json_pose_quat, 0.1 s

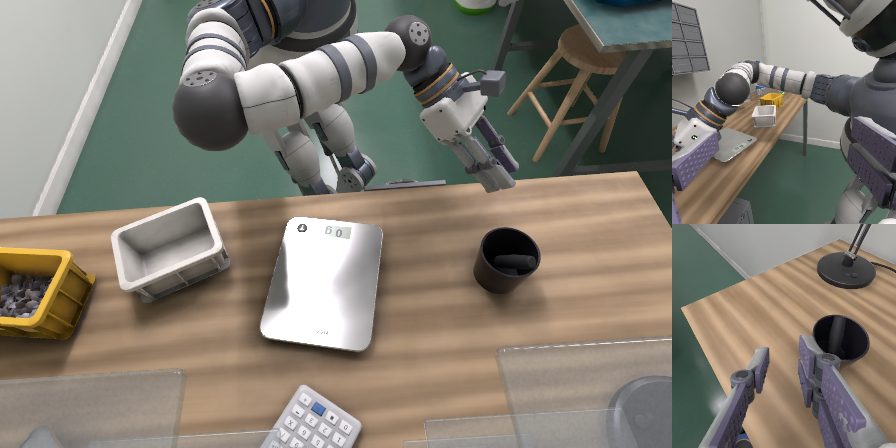R 529 -121 510, 77 9 -64, 12 -99 0, 30. L 330 71 645, -41 -91 -7, -91 41 -4, 120. Camera 626 -557 978, -40 37 -84, 74 67 -6
{"right": {"position": [0.529, -0.121, 0.510], "rotation": [0.026, -0.903, -0.053, -0.425], "gripper": 0.030}, "left": {"position": [0.330, 0.071, 0.645], "rotation": [0.565, 0.385, -0.622, 0.382], "gripper": 0.120}}

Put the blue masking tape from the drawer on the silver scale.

{"right": {"position": [0.492, -0.080, 0.481], "rotation": [0.011, -0.915, -0.026, -0.403]}, "left": {"rotation": [0.564, 0.385, -0.622, 0.383]}}
